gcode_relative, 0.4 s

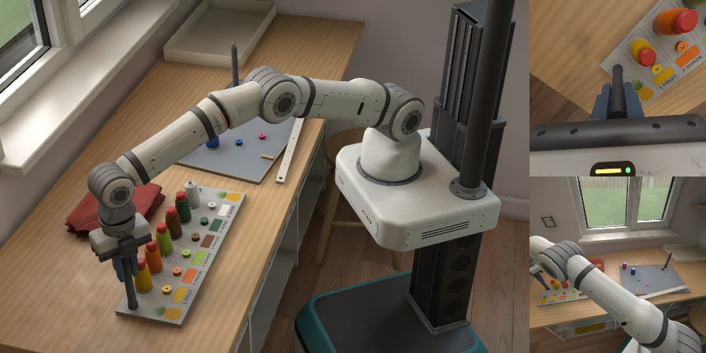R 757 208 116, 0 0 -100, -97 -25 0, 17. Base. Camera 820 1350 1176, -24 -76 -60, -95 32 -2

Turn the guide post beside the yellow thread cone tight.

G91 G1 X-0.2 Y0.3 Z0.0 A0.2 B-0.1 C-0.3 S30.2
